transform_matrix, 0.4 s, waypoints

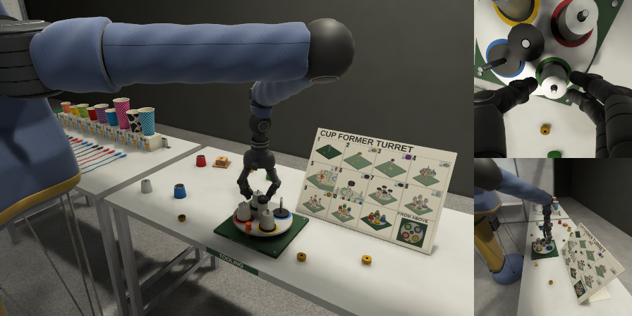R 668 -393 96, -2 0 -100, -27 96 0, 46, tips 0 -35 177, 15 34 178, -15 33 178. Base. Camera -248 -944 710, 75 53 -40, 57 -82 -2
matrix: -0.962 -0.273 -0.016 0.668 -0.273 0.962 -0.002 -0.393 0.015 0.003 -1.000 0.096; gripper: 0.046; thumb: 0.000 -0.035 0.177; index: 0.015 0.034 0.178; middle: -0.015 0.033 0.178
base: 0.000 0.000 0.000

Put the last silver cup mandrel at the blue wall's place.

matrix: -0.962 -0.273 -0.016 0.667 -0.273 0.962 -0.002 -0.387 0.015 0.003 -1.000 0.139
